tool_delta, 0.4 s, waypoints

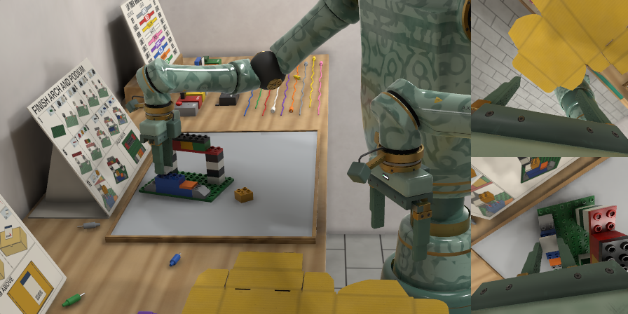R -204 655 1594, -2 100 0, 40 1 92, 31. L 224 568 1040, 0 100 0, -35 0 94, 110. Base. Camera 736, -2 37 93, 100 6 0

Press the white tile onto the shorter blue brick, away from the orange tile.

R501500506499499500469 L500500500 B500500500
